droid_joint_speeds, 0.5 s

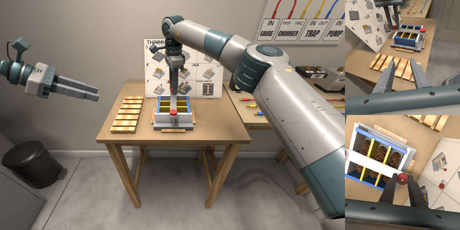R joints 99 1 -87 46 -86 98 -60, 755 -3 97, 0 -1 -100, 96 27 0, 29. L joints 106 75 -95 112 -53 50 -37, 588 281 177, 35 -74 -57, -90 -43 0, 40. Torso joints 584. Base. Head 0 40. Camera 140 1 459, 76 0 -65, 0 -100 0

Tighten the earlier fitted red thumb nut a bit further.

[0.01, 0.01, -0.03, 0.03, 0.03, -0.02, 1.95, 1.00, 0.00, 0.00, 0.00, 0.00, 0.00, 0.00, 0.01, 0.69, 0.000, 0.000, 0.000, 0.000, 0.00, 0.00]
